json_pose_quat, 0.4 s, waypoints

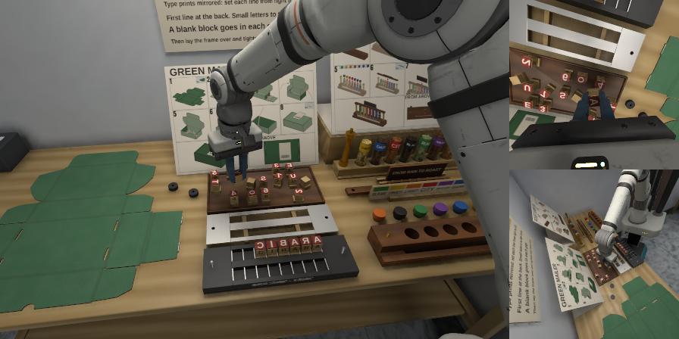R 645 -28 90, 0 2 -100, 25 97 1, 18. Base. Camera 226 261 521, 60 -49 -63, -64 -77 -1
{"arm": {"position": [0.645, -0.028, 0.090], "rotation": [0.003, -0.124, -0.992, -0.008], "gripper": 0.018}, "base": [0.000, 0.000, 0.000]}

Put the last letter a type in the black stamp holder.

{"arm": {"position": [0.570, 0.017, 0.089], "rotation": [0.032, -0.538, -0.842, -0.025], "gripper": 0.000}}
